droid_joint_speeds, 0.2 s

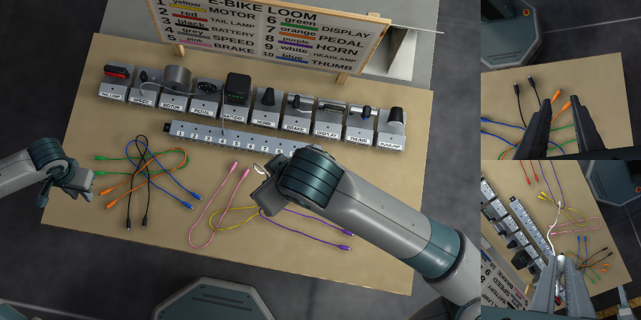R joints 131 31 -89 98 125 -94 21, 509 -88 1401, 13 17 -98, -79 62 0, 12. L joints 116 68 -123 120 102 -84 47, 447 399 1032, -18 -1 -98, 0 100 -1, 29. Torso joints 775. Base. Camera 340 -67 2308, 22 5 -98, 19 -98 -1

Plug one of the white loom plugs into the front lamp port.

[0.01, -0.01, 0.01, -0.06, -0.01, -0.04, 0.00, 1.00, 0.00, 0.00, 0.00, 0.00, 0.00, 0.00, 0.00, 0.78, -0.001, 0.000, 0.000, 0.00]
